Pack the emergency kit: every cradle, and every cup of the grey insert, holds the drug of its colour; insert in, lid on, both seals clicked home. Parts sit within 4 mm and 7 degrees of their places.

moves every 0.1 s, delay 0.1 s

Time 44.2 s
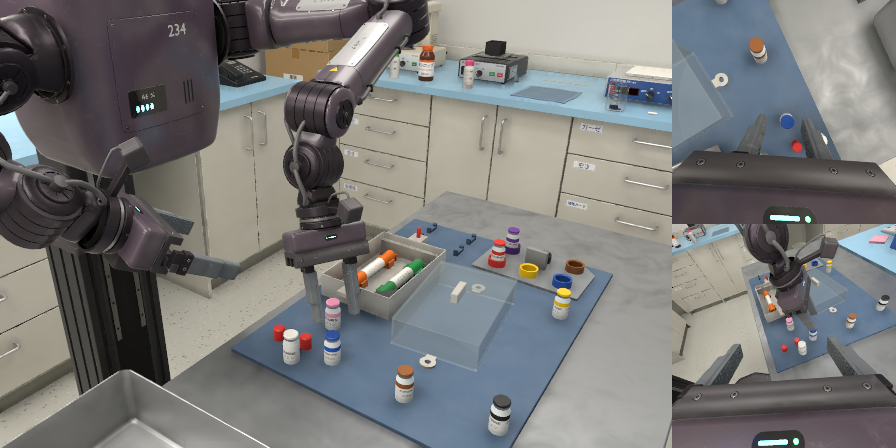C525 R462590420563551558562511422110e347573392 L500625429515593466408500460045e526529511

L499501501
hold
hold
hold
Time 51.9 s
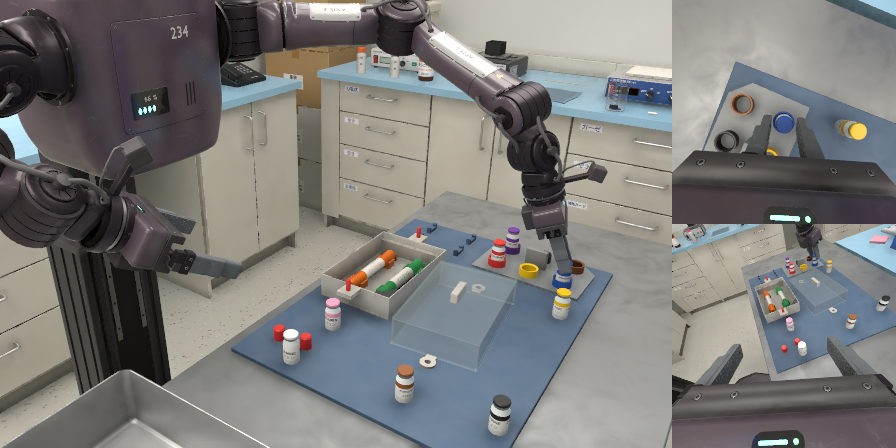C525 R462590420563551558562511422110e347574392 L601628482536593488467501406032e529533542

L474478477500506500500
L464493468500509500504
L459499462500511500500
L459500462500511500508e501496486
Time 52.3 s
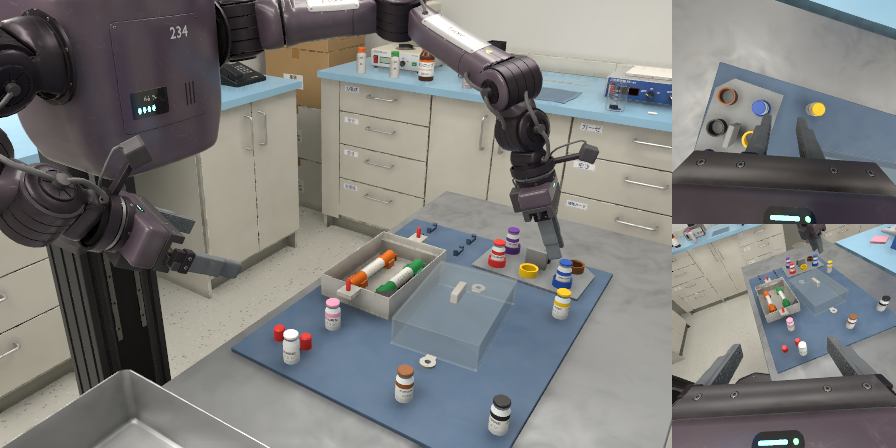C525 R462590420563551558562511422110e347574392 L591620473535592484458500409032e529531542

L459500463500511500500e501495483
L459499464500511500512
L458500464500511500500
L459500464499510500514
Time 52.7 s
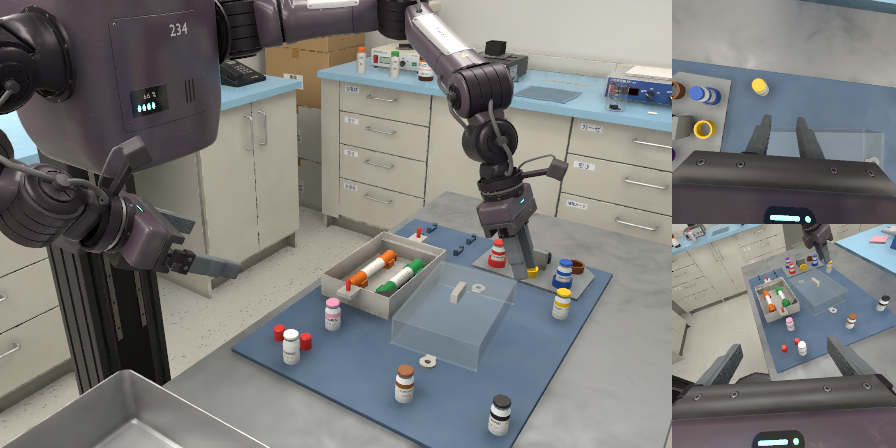C525 R462590420563551558562511422110e346573392 L572620454532592478442501419032e529529534

L459499463499510500500
L459499463500511500500
L459499463500511500500e496497471
L459499464499511500500
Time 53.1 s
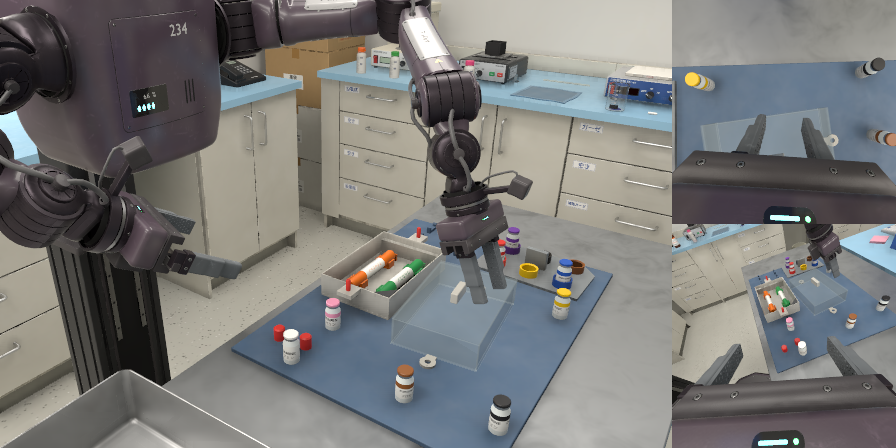C525 R462590420563551558562511422110e346573392 L556620439528592474431501428046e529529527

L459499464499511500500
L459499464499510500500
L460499464500510500500
L461501466500510500500
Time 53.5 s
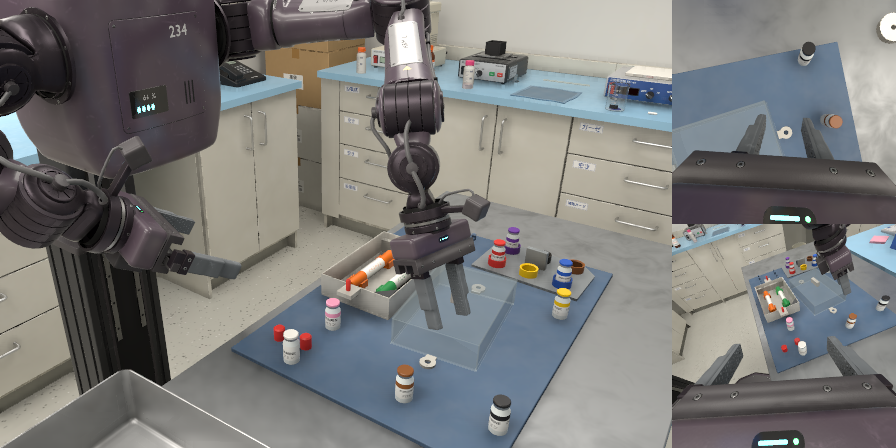C525 R462590420563551558562511422110e347573392 L538620423524592469420500440046e526529514

L469508474499509500500
L480514484499506500500
L491510494
hold
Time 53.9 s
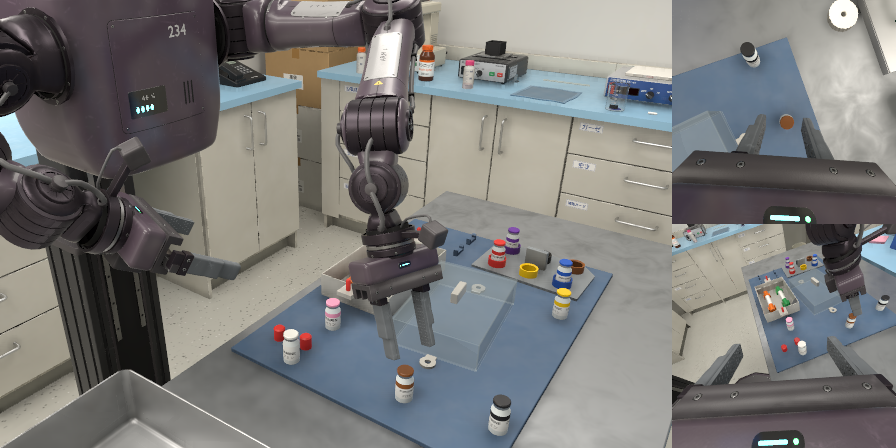C525 R462590419563551558562511422110e347573392 L525624410520592466413501450046e523532502

L500499501
hold
L499501501
L500509502
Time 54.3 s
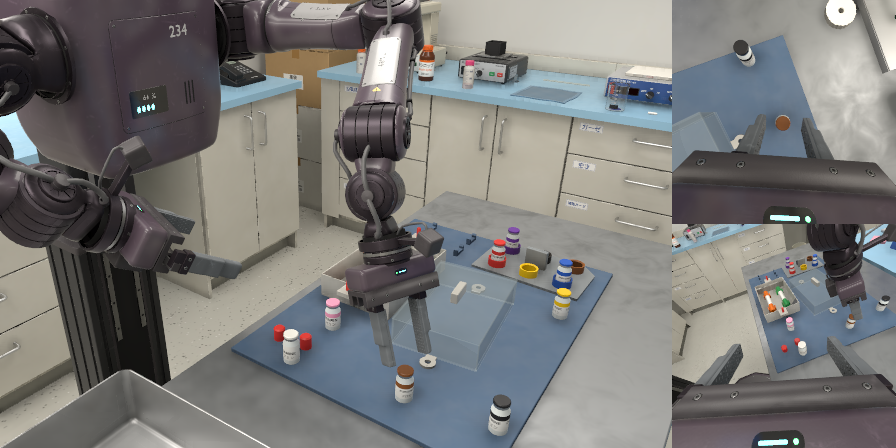C525 R462590420563551558562511422110e347573392 L524625410520592466413500451046e522533502

L501518502499501500491
L501521502
L500519502
L499515501500500500500e498506494
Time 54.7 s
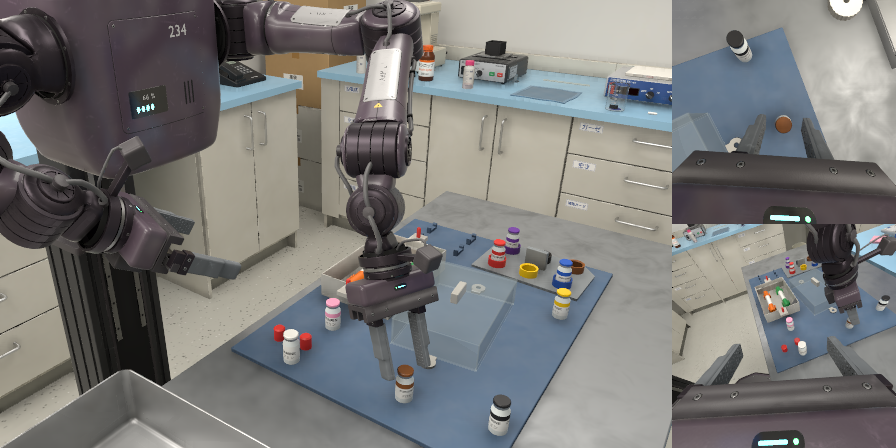C525 R462590420563551558562511422110e347573392 L525633410519592465413500451046e522538501

L499510501
L500504501
hold
hold
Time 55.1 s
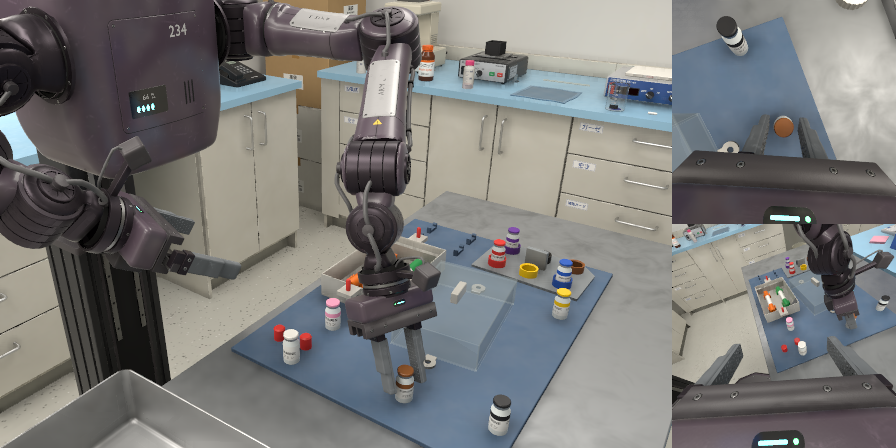C525 R462590420563551558562511422110e346573392 L524637409519592465413500451037e521538500

L500499502500500500482
hold
hold
hold
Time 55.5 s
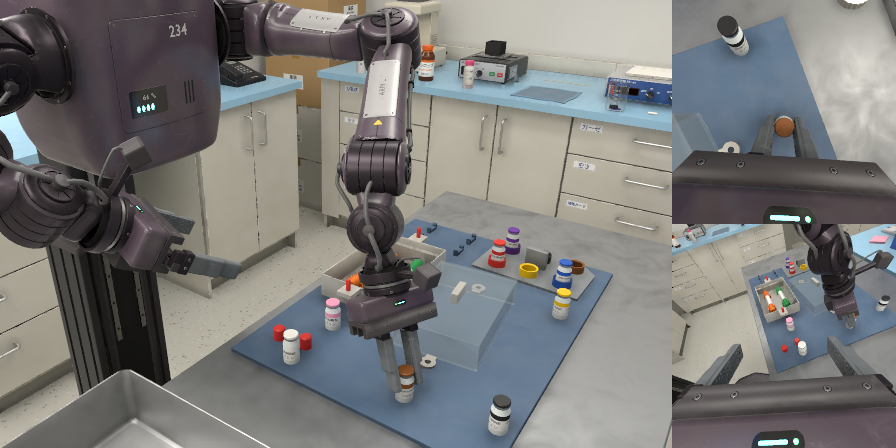C525 R462590420563551558562511422110e347573392 L525637410519592465413500451023e522538500

L499497501
L500486502500499500500
L503473505500497500500
L514465514500494500500
L524465525500491500500
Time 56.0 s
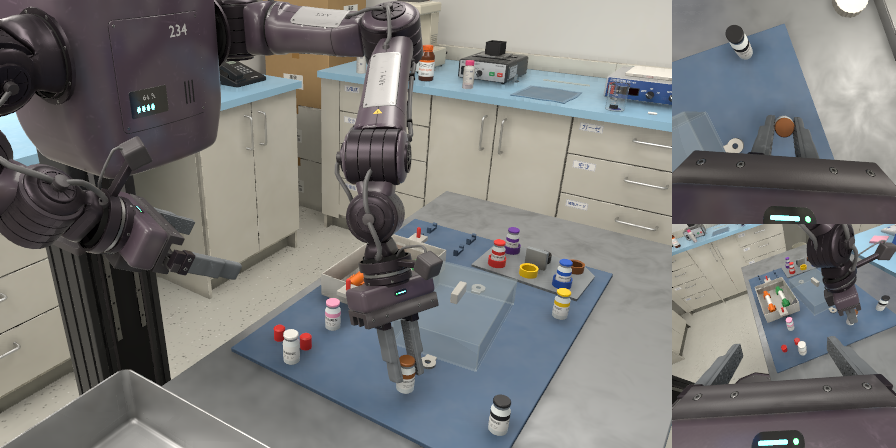C525 R462590420563551558562511422110e347573392 L526629411520592466414500449023e523533503

L533472533500490501500
L538482538500490500500
L540490540500490500500
L540494540500490500500e506494532
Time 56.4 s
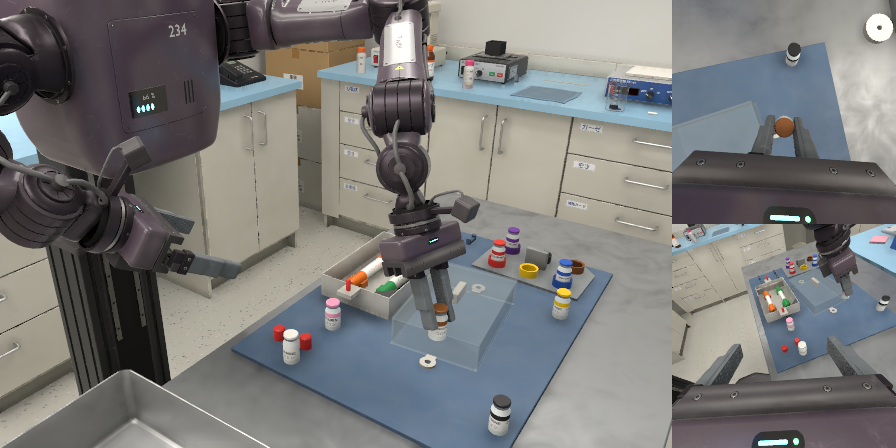C525 R462590420563551558562511422110e347573392 L541619425525592469423500436023e528529519

L540496540500490500500
L540498540500490500500
L540500540500490500500
L540500540500490500500
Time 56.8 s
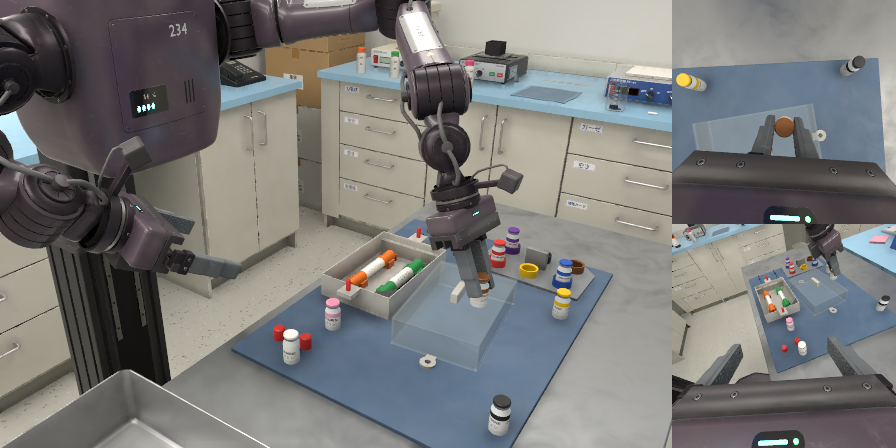C525 R462590420563551558562511422110e346573392 L556617440529592473432500427023e529528529

L541499540500489499500
L540499540500490499500
L540499540500490500500e499499515
L539499540500490500500
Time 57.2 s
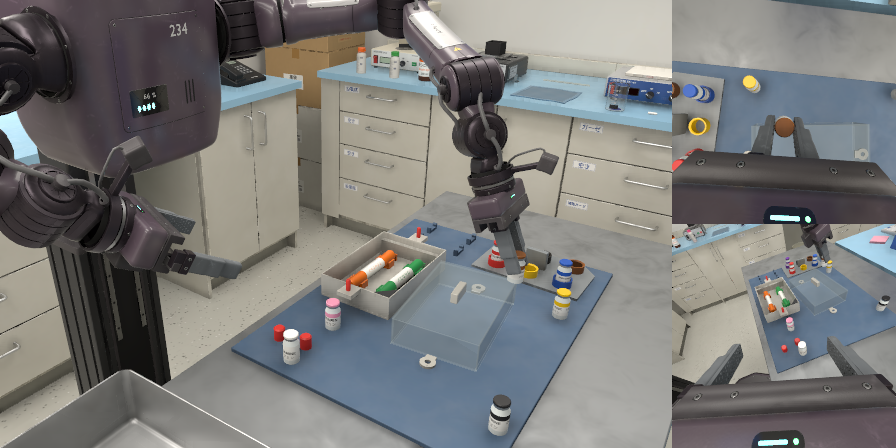C525 R462590420563551558562511422110e346573392 L576618460533592478446500416023e529528542

L540498540500490500500
L539500540501490500500
L540500541501490499500
L539501540500490499500
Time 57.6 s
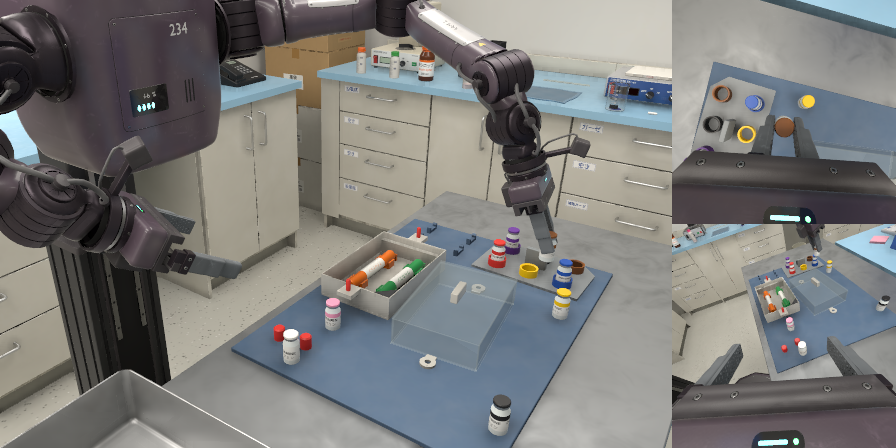C525 R462590420563551558562511422110e346573392 L594618478536592484459500409023e528530547

L538505539500490500500
L535511536500490500500
L525520525500492499500
L513526514500494499500
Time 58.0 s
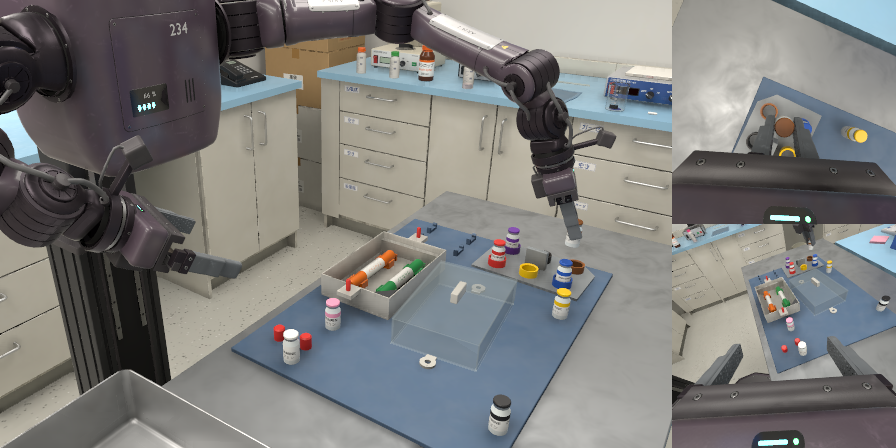C525 R462590420563551558562511422110e346573392 L611621494538592490474500404023e529534545

L504518505
hold
hold
hold
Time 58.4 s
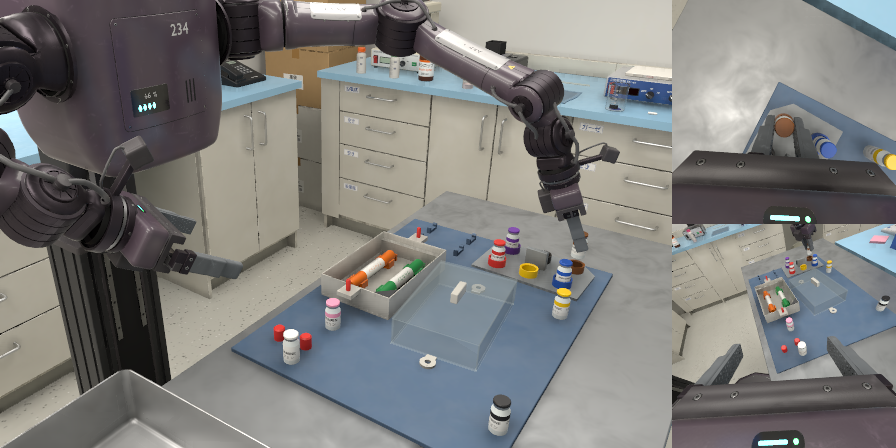C525 R462590420563551558562511422110e346573392 L613628496539592491477500403023e529537543

hold
hold
L499505500501500500500
L498511500501500499500
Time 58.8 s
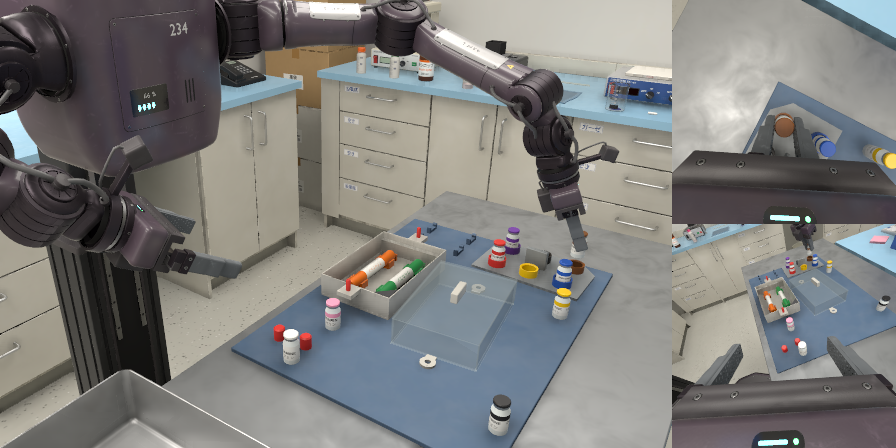C525 R462590420563551558562511422110e346573392 L613628496539592491477500403023e529537543

L498512500501500499500
L499511501
L499510500
L499508500500500500510
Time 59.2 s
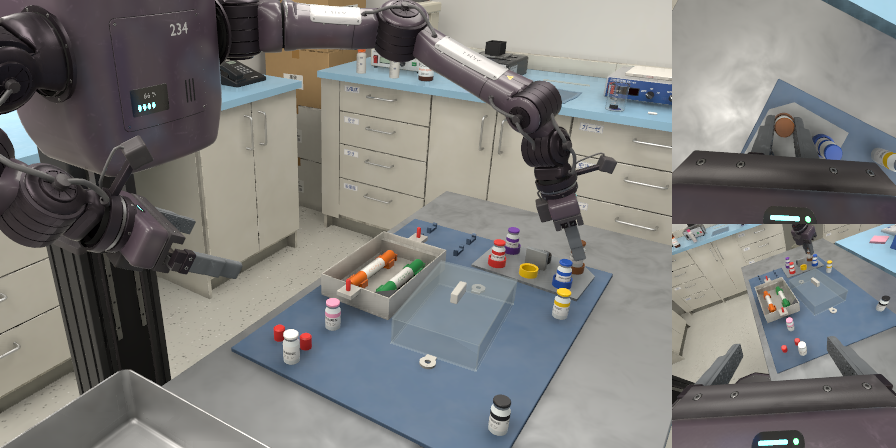C525 R462590420563551558562511422110e346573392 L613634496539592492477502403023e529540541

L498504500500500500509
hold
L499500501
hold
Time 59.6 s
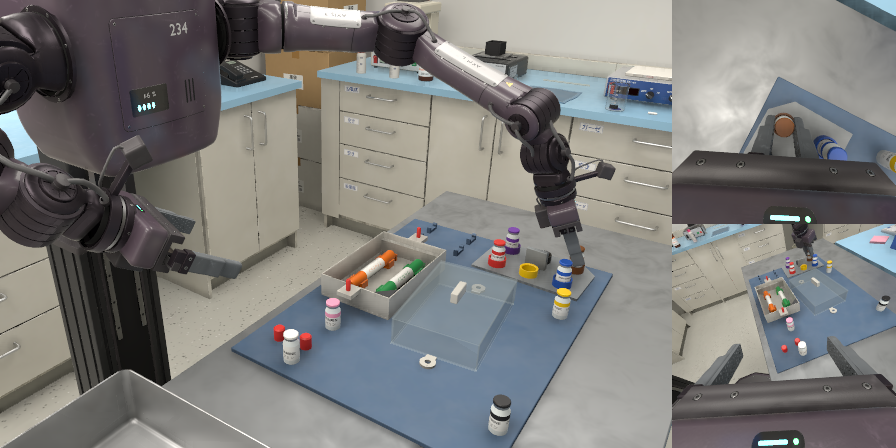C525 R462590420563551558562511422110e346573392 L613636496539592492477502403032e529541541

hold
L498496500
L498487500e499492500
L499476500e500487501
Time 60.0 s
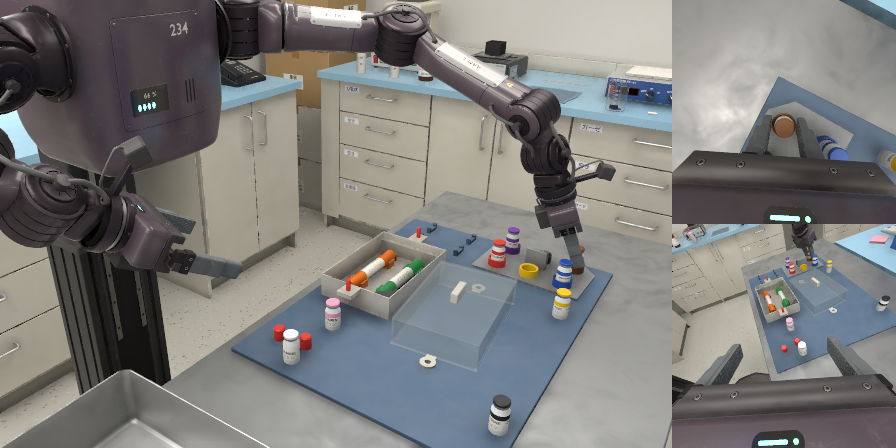C525 R462590420563551558562511422110e346573392 L613635496539592492477502403032e529539541

L497466497500501500500e500483504
L493463490500503500507e499481503
L485475475500505500500
L478491461500507501514
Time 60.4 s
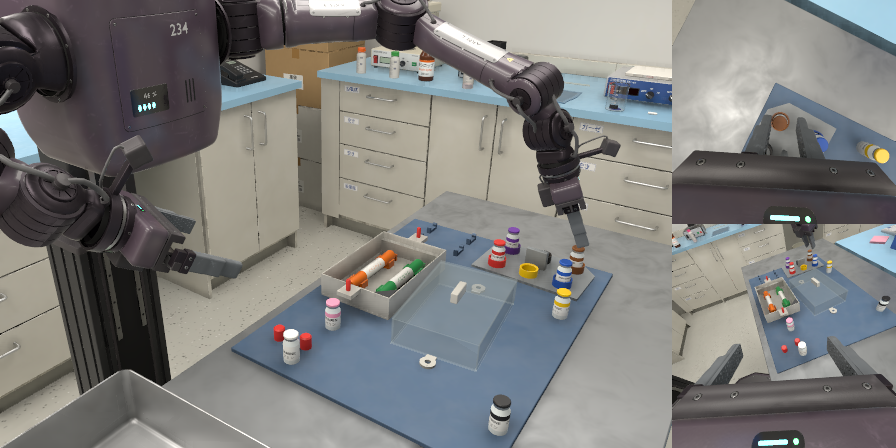C525 R462590420563551558562511422110e346573392 L611621492539591491474501403032e529532543

L475499454500509501500
L475500454500509501500
L475500455499509500500
L475501457499509500500
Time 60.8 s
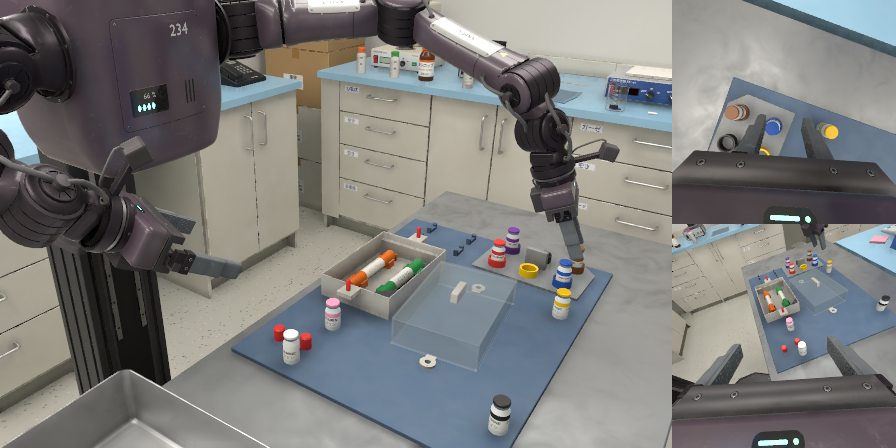C525 R462590420563551558562511422110e346573392 L601620472537592486462501408046e529532535

L480508468499507501500
L488513480500505501500
L495511492
hold
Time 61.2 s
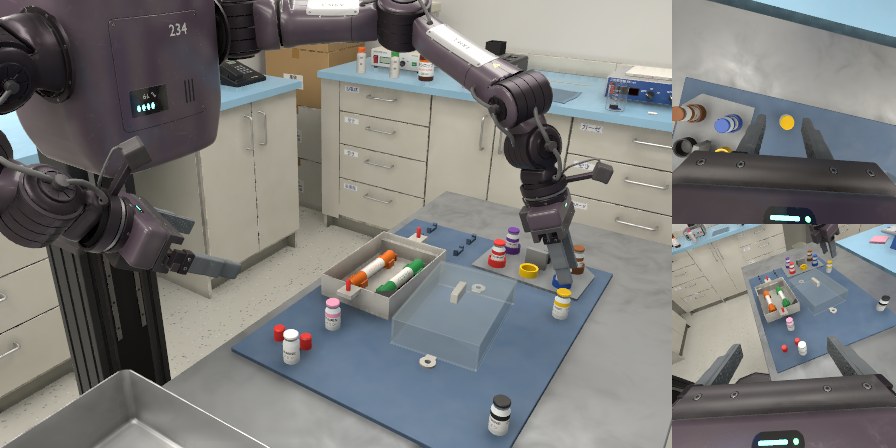C525 R462590420563551558562511422110e346573392 L594624460534592482454500411046e529534530

hold
hold
hold
hold
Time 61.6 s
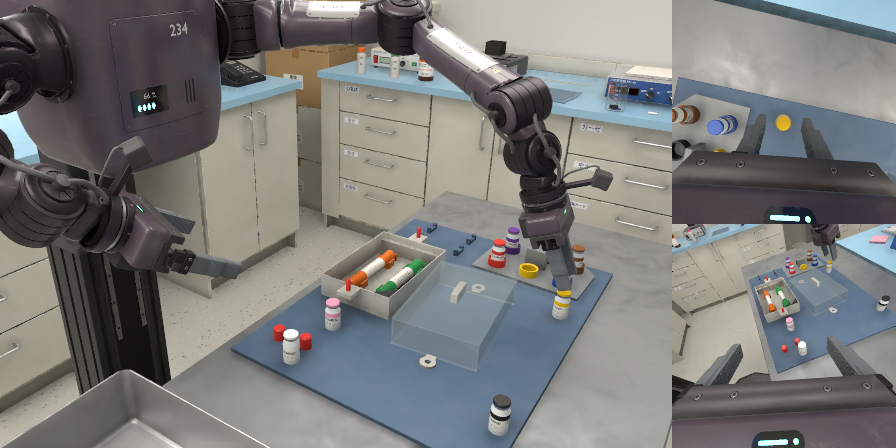C525 R462590420563551558562511422110e346573392 L594625460534592482453500412046e529534529

L499509500499500499500
L499518500499500499491
L499521502
L500518501
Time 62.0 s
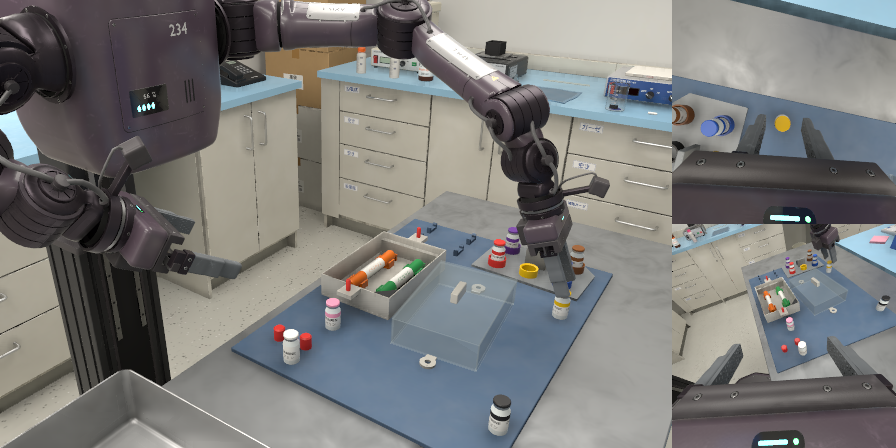C525 R462590420563551558562511422110e346573392 L594630459535592481453500412046e529537529

L499515501
L499510501
L499504501
hold
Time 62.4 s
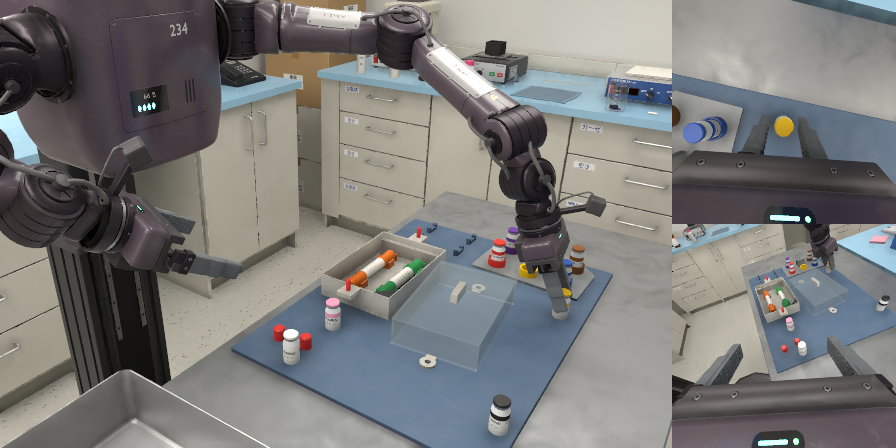C525 R462590420563551558562511422110e346573392 L594636459535592481453500412037e529540527

hold
L499499501500500500482
hold
hold
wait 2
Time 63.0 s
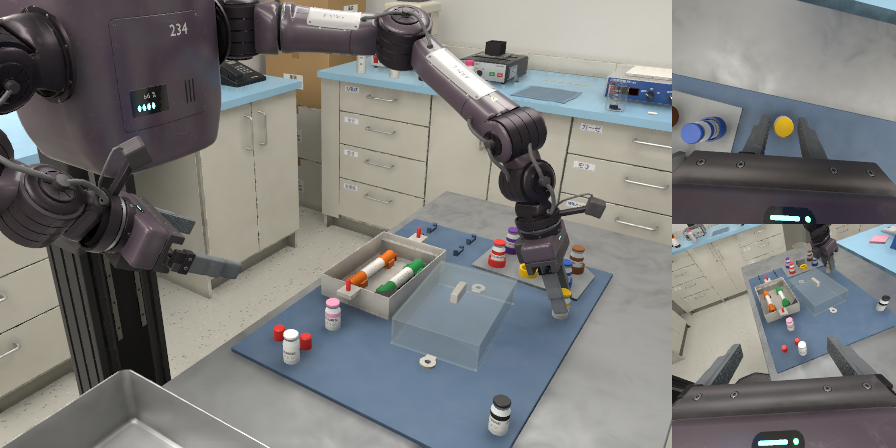C525 R462590420563551558562511422110e346573392 L594636459535592481453500412023e529540527

hold
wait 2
L499494502500499500500
L499484503500496500500
L499477509500491500500
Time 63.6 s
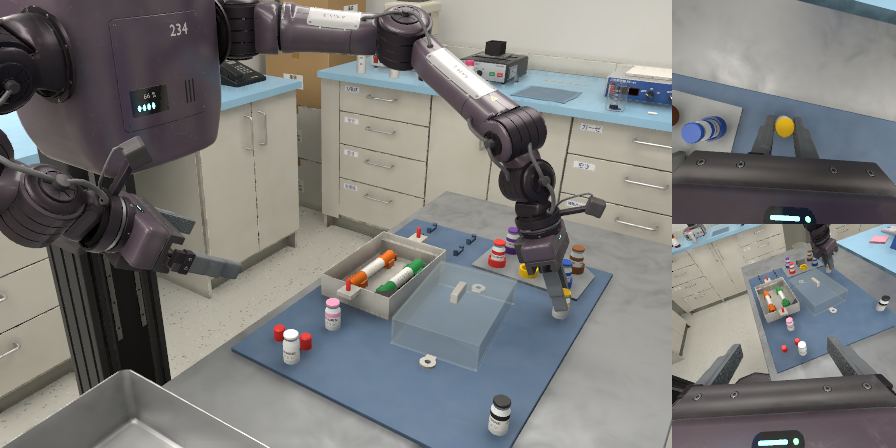C525 R462590420563551558562511422110e346573392 L594635460535592482454500411023e529539528

Re500499498 L498477519500485500500e501487509
L496482527500482500500
L496489533500481500500
L496494535500480500500
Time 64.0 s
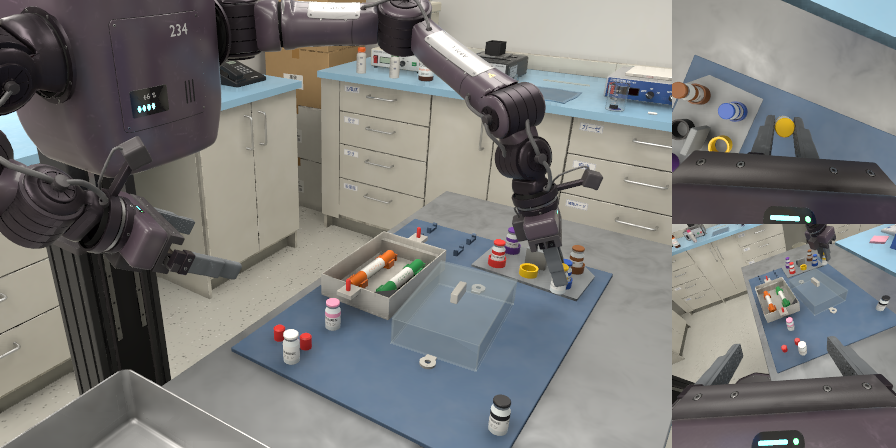C525 R462590420563551558562511422110e346573392 L593627466538592489472500404023e530535533

L496498535500480501500
L495499535500481501500
L494500535500481500500
L495502531500483500500
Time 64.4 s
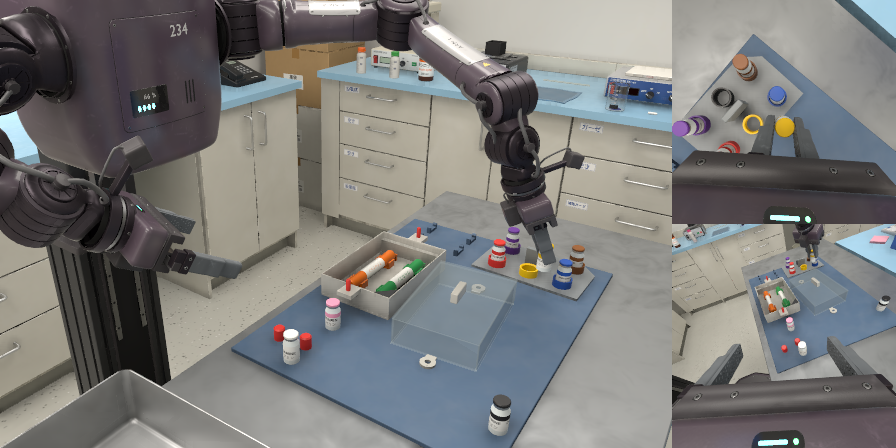C525 R462590420563551558562511422110e346573392 L591625483539592502505499400023e529534543

L496506524501487500500
L497507515501492500500
L498504506
hold
